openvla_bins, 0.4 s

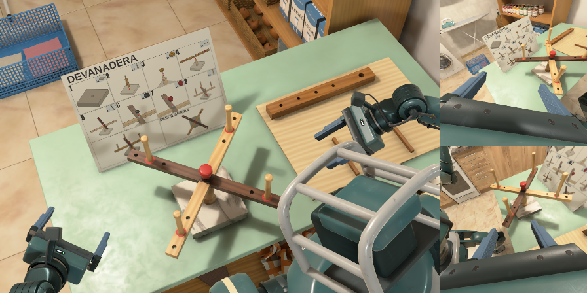R 242 8 1208, -76 48 44, -20 -81 56, 70. L -286 160 1058, 12 -46 88, 89 44 10, 110. Base. Camera 1291, -4 -56 -83

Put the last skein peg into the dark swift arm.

141 119 123 128 128 128 163 128 128 128 128 128 128 255 128 128 128
